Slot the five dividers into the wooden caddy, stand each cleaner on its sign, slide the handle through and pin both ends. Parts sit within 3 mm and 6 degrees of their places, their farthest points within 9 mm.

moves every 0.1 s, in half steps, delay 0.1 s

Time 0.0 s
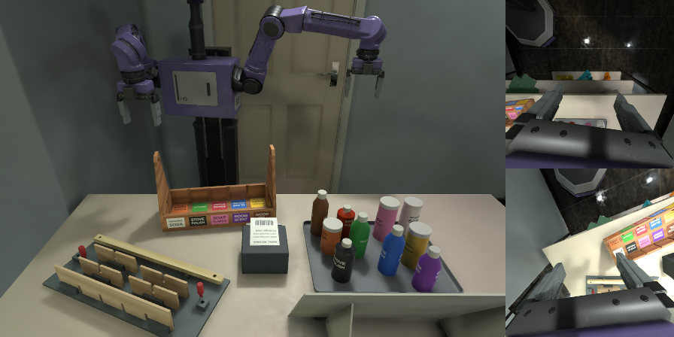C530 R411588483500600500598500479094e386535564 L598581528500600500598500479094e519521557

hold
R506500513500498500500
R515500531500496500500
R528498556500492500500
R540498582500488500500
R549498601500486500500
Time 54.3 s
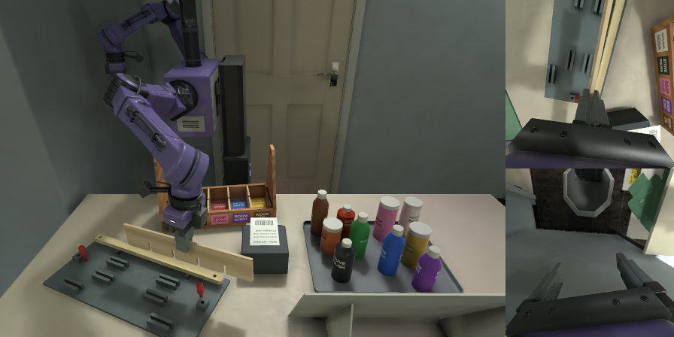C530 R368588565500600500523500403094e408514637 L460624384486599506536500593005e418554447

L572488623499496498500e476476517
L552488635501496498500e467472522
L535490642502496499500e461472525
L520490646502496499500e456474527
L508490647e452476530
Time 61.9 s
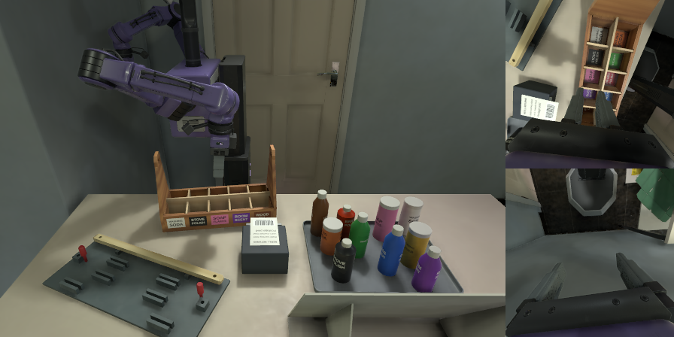C530 R367588590500600499508499400094e408520663 L473611443492600499495500600025e398541463

L520442395501508487500e519502486
L518452410499506488500
L515462427499506490500
L510476454
R501500502
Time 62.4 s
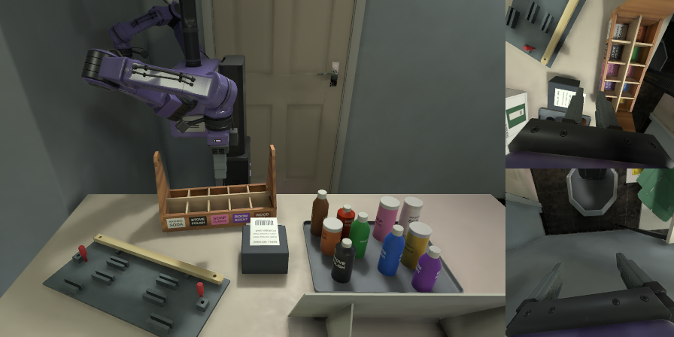C530 R367588590500600500508500400094e408520663 L477601426500600500499500600025e401541460

hold
hold
L500498500
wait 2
B495500500
B486500501
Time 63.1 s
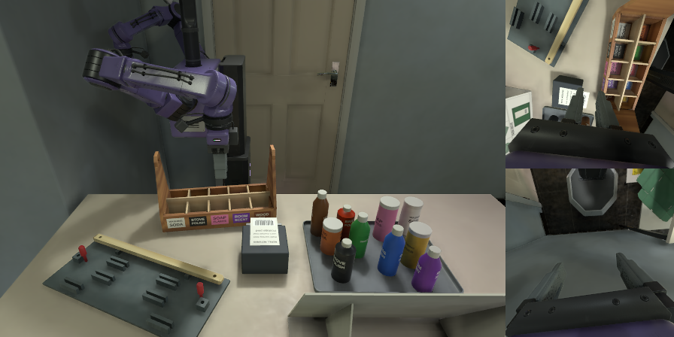C530 R367588590500600500508500400094e409520663 L477601424500600500500500600025e402541460

B476500501
B466500502
B457500502
B450500503
B444500503
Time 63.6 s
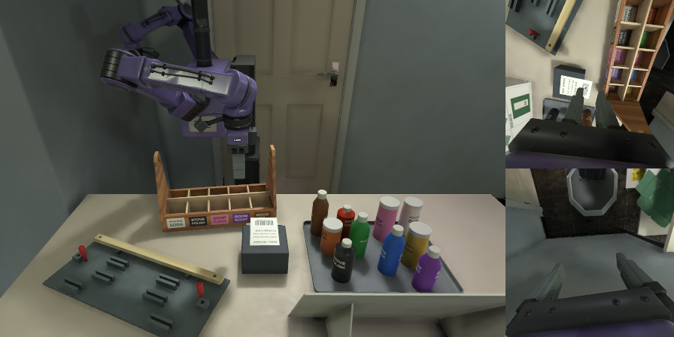C530 R384588589500600500509500400094e428520661 L495601424500600500499500600025e422541459

B438500503
B434500503
B431500504
B430500504
B430500504
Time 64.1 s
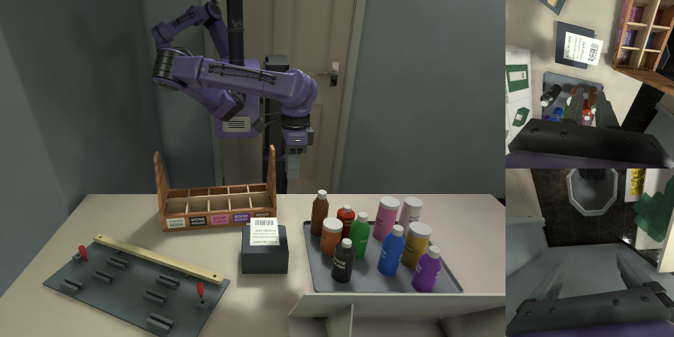C530 R418588587500600500510500400094e462520659 L531601423500600500498500600025e458541457

B433500504
B436500504
B441500503
B447500503
B454500502
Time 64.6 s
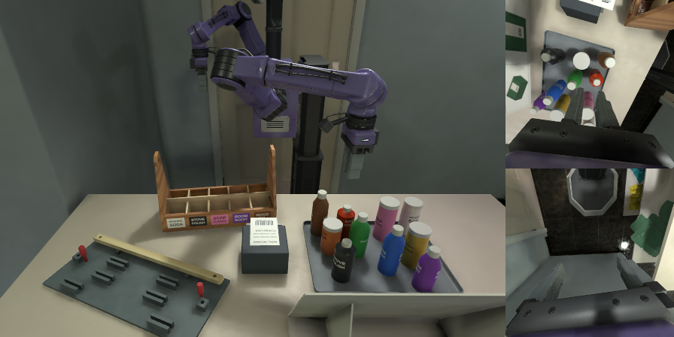C530 R452588585499600500511500401094e494520658 L567601422500600500497500600025e493541455

B463500502
B472500501
B482500501
B491500500
hold
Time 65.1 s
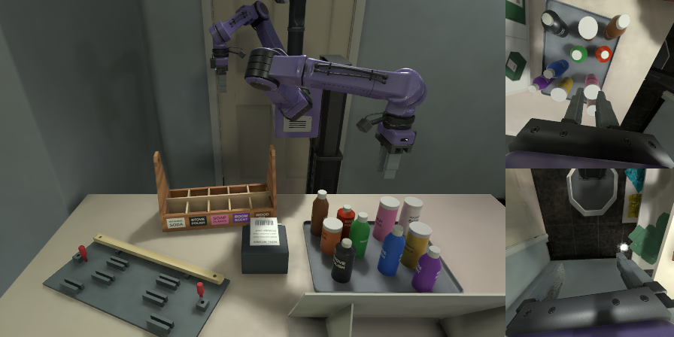C530 R468587584499600500512500401094e507520657 L584601422500600500496500600025e507541455

hold
hold
hold
hold
Le504490505
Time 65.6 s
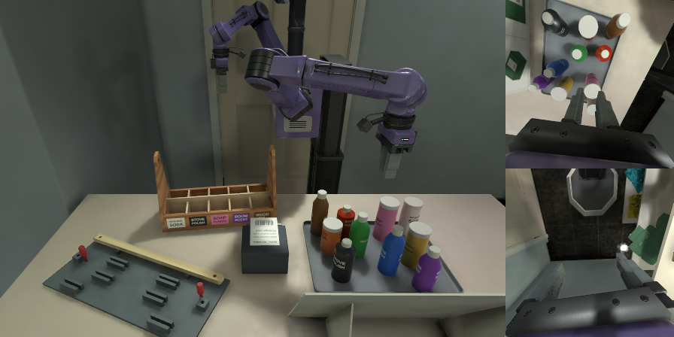C530 R468588584500600500512500401094e507520657 L583601422500600500496500600025e507541455

Le512464521
Le525440539
Le537424552
Le547420557
Le555422562
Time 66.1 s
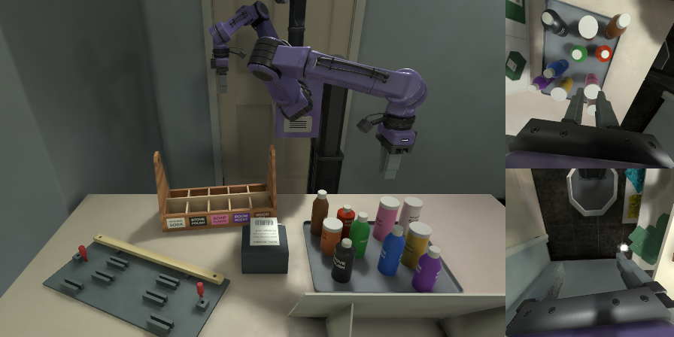C530 R468588584500600500512500401094e507520657 L583601422500600500496500600025e510534460

Le561426564
Le559440556
hold
R500500500
hold
